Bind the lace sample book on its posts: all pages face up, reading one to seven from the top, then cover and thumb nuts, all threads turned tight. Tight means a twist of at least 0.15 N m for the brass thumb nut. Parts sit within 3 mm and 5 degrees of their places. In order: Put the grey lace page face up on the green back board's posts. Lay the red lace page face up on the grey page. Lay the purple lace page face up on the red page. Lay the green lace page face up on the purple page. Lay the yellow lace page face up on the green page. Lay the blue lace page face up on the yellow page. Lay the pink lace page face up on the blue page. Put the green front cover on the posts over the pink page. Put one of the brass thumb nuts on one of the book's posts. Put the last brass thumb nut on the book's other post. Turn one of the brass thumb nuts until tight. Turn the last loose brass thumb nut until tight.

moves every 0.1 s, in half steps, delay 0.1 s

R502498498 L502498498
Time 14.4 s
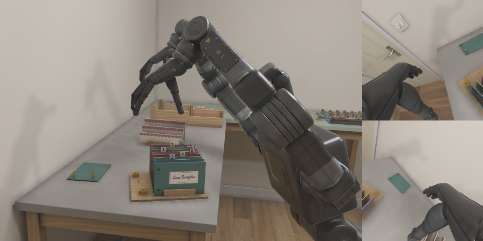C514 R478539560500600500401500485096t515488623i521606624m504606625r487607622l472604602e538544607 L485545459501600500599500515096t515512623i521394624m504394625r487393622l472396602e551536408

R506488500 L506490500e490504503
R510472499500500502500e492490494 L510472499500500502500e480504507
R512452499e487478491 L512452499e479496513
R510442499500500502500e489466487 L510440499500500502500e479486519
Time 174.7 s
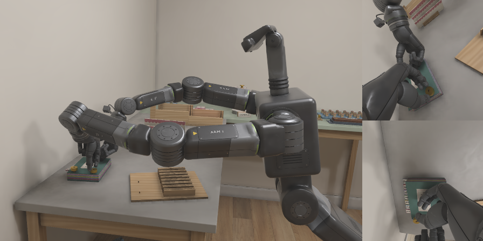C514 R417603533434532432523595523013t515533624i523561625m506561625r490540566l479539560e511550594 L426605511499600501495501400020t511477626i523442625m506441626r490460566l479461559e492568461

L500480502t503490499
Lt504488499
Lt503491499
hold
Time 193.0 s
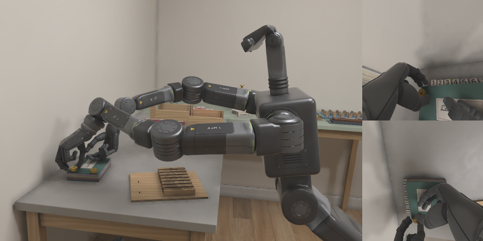C514 R417603533434532432523595523013t515533624i523561625m506561625r490540566l479539560e511550594 L408608513500600500592500540025t517474624i524435625m506434624r490460566l478461559e492569471

L518500469
L531502480t495496499m500499500
L538500502
L523500525t500499500
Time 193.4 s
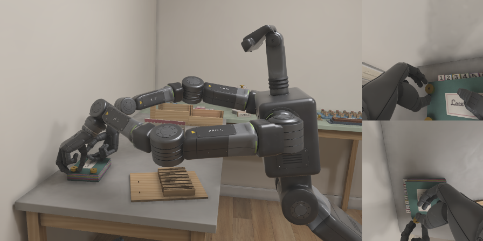C514 R417603533434532432523595523013t515533624i523561625m506561625r490540566l479539560e511550595 L412608508500600500592501540025t515474624i524433625m506433625r490460566l478461559e492571463

L502500536
L489500547
L485500547i500508499
L482500531i500509498
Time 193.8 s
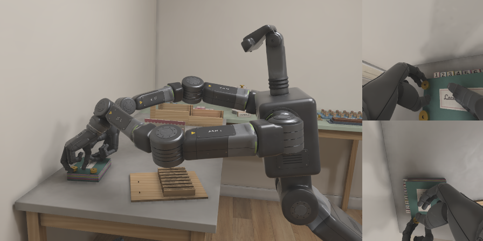C514 R417603533434533432523595523013t515533624i523561625m506561625r490540566l479539560e511550594 L412608513500600499591501541029t515473624i524429626m506429626r490460566l478461559e492570470

L479500511i500504499m501506498
L486498499i499500500m500507498
L494498498i500498501
Lm500501500
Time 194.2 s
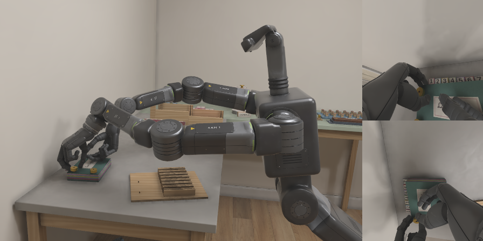C514 R417603533434532432523595523013t515533624i523561625m506561625r490540566l479539560e511550594 L409608515500600500592500540024t515473624i523435625m506434625r490460566l478461559e492569474

Rm501516502 Lm500499500
Lm500499501
L496502496
L489502491
L489502483
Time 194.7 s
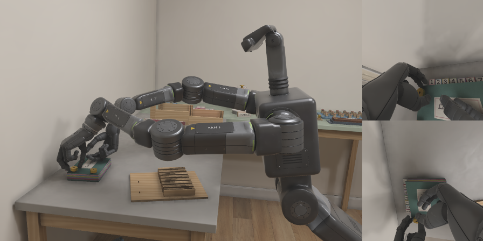C514 R417603533434532432522595523013t515533624i523561625m506561625r490540566l479539560e511550594 L408609514500600499592500540025t515473624i524433626m506433626r490460566l478461559e492569474

L497500476502500500500
L506500470
L514500465
L525500473t495497500
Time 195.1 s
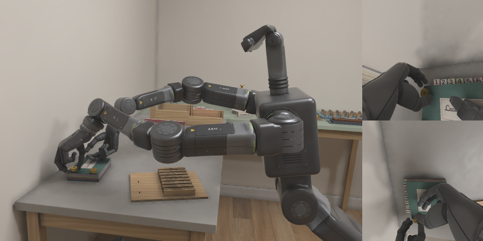C514 R417603533434532432522595523013t515533624i523561625m506561625r490540566l479539560e511550594 L409609510500600500592500540029t518477625i524433626m506433626r490460566l478461559e492571468

L537500490t495495499
L533500514t498497500
L512500529t500499500e499494516
L492500542t501500500e496486542
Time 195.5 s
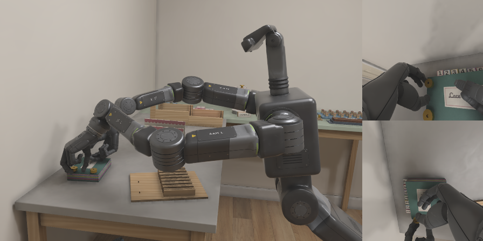C514 R417603533434532432523595523013t515533624i523561625m506561625r490540566l479539560e511550594 L414609509500600500591500541027t514473625i524428626m506433626r490460566l478461559e492572464

L487500551t501501500i500506499
L480500535i500508499
L468498510i499507499
L471498484500500500500i500501500m501507498
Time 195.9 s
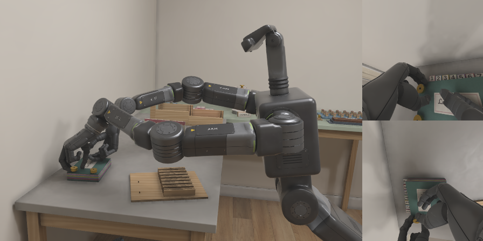C514 R417603533434532432523595523013t515533624i523561625m506561625r490540566l479539560e511550594 L409609515500600500592500540026t515473625i524435625m506431626r490460566l478461559e492569473

L486498469i500499500m500503499
L504500468i500498500m500500499
L514500465m500499500
L525500475t496496499i500499500
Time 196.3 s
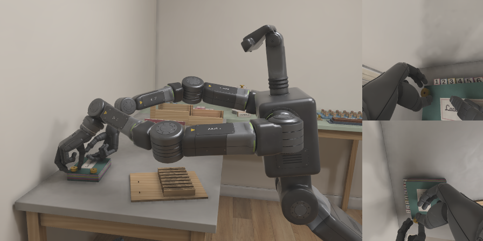C514 R417603533434532432522595523013t515533624i523561625m506561625r490540566l479539560e511550594 L409609510500600500592500540029t518478625i524434625m506433625r490460566l478461559e492570468

L536500492t496494499
L533500516t499497499
L512500529t500499500
L494500542t501501500
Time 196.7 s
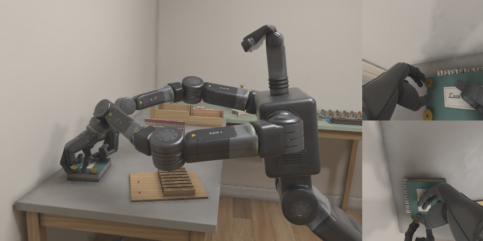C514 R417603533434532432523595523014t515533624i523561625m506561625r490540566l479539560e511550594 L414609509500600500591500541027t514472624i524428626m507433625r490460566l478461559e492572464

Rm501515502 L485500551i500507499
L478500535i500509498
L470500510i500507498
L471498484i500501500m500507498
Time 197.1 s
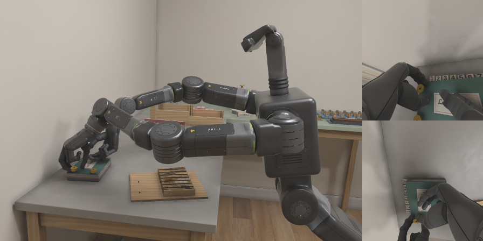C514 R417603533434532432523595523013t515533624i523561625m506561625r490540566l479539560e511550594 L409609515500600500591500541025t515473624i524435625m507431626r490460566l478461559e492570473

L486498469i500498501m500503499
L504498468m500501500
L514500465m500499501e499504452
L523500475t496496500
